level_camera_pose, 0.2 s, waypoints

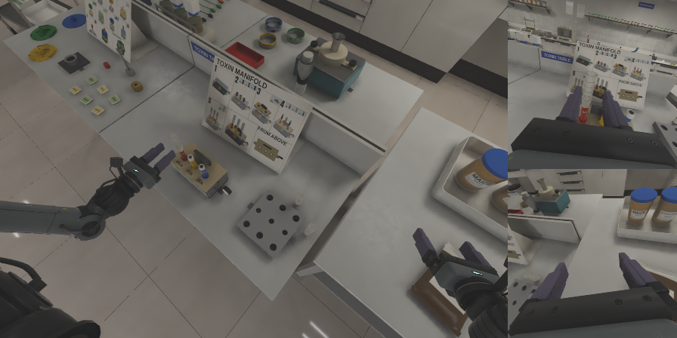R 441 556 92, 24 58 78, 96 0 -30, 94. L -282 630 386, 55 10 83, 83 0 -56, 39. Base. Head 29 63. Camera 835, 0 89 46, 100 0 0
R610639273524558578596500470094 L429658347555510583583500444039 B500500500 E500500

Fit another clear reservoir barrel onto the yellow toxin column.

L436657343557514581582501442049 E501500
